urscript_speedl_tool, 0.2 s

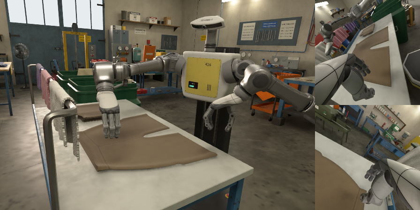R -152 301 711, 1 100 0, 34 0 -94, 45, tips 14 20 134, 25 82 135, 6 82 135, -11 82 131. L 257 288 768, 0 100 0, 92 0 -39, 45, tips 14 -20 134, 25 -81 135, 6 -82 135, -11 -82 131. Base. Camera 1236, 1 26 96, 100 -4 0

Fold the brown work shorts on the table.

speedl(in_tool([-0.032, 0.039, 0.073, 0.00, -0.01, -0.16]), a=5) # right
rq_move(143) # right
set_thumb([0.000, 0.000, 0.000]) # right
set_index([0.000, 0.000, 0.000]) # right
set_middle([0.000, 0.000, 0.000]) # right
set_ring([0.000, 0.000, 0.000]) # right
speedl(in_tool([0.030, -0.042, 0.085, 0.02, 0.01, 0.59]), a=5) # left
rq_move(143) # left
set_thumb([0.000, 0.000, 0.000]) # left
set_index([0.000, 0.000, 0.000]) # left
set_middle([0.000, 0.000, 0.000]) # left
set_ring([0.000, 0.000, 0.000]) # left
set_base([0.000, 0.000, 0.00])
